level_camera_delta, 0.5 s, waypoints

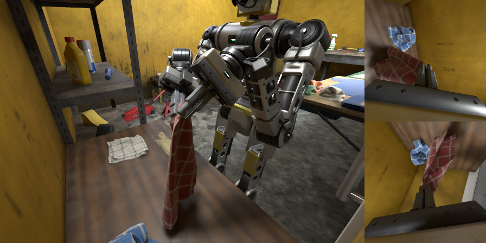R -19 189 413, -8 53 -84, 81 53 26, 3. L 3 145 320, -71 58 -39, -65 -75 6, 4. Base. Camera 1269, -1 46 89, 100 2 0

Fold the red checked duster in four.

R491475496509516529498 L515500493518480511501 B500500500
